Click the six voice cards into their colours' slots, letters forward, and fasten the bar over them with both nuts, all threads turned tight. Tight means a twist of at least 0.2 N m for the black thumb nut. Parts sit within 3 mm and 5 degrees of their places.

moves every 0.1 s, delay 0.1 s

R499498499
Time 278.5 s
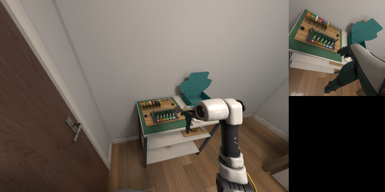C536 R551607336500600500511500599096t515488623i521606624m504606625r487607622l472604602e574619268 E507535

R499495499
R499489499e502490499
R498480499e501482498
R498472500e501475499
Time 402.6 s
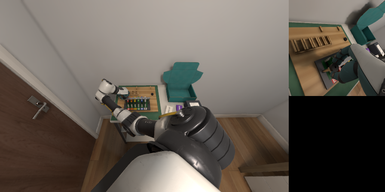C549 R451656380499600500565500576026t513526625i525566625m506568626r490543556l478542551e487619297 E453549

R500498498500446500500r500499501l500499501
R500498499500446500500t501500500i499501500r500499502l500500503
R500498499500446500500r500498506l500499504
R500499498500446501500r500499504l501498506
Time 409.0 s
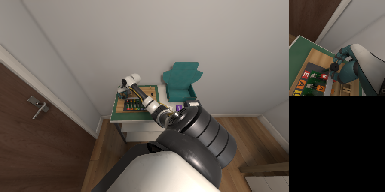C549 R451657380501600501400501491026t515526624i524567625m506567626r490541566l479539559e514614320 E453549

R499497499499455501500
R500497498499462500500
R500497497499479500500
R500497497500493500500
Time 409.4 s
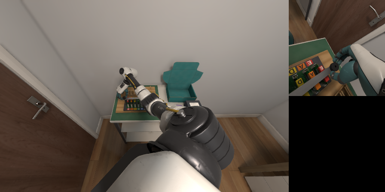C549 R451657380500600500420500439026t515527624i524567625m506567626r490541566l478539559e502604327 E453549

R501498498
hold
Rt500505500i500496500m500495500
R500498499500501500500
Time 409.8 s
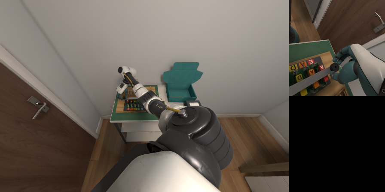C549 R451656380500600500424500435026t515526624i524567625m506567626r490541566l478539559e500602327 E453549

R500498499500504500500t499500500i500496500m500494500
R500498498500508500500i500496500m500499499
R501499498501516500500t500509498i499498499m500496498
R501499499501531499500t502520494i499495498m500493496r500500498l500501498
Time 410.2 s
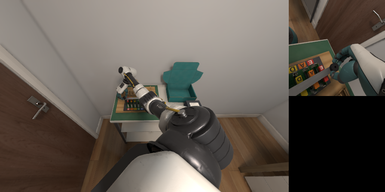C549 R451656380500600500421500439022t515527625i524563625m506563626r490541566l478539559e502604327 E453549

R501499499500544500500t503524492i498492497m500490496r500500497l501500497
R500498498500550501500t503524491i498489496m500488495l501501497
R500498498500552500500t503524491r500500497l501501498
R499498498500553500500i498488496r500500497l500500498
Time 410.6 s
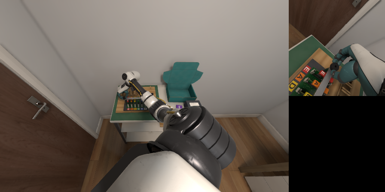C549 R451657380500600500400500500018t515531624i524563625m507563625r490541563l479540556e519617315 E453549

R499498498501554500500m499487495l500500498
R499498498501555500500t504524491r500500497l500500498
R499498499501555500500
R499498499500555499500r500501497l500501498
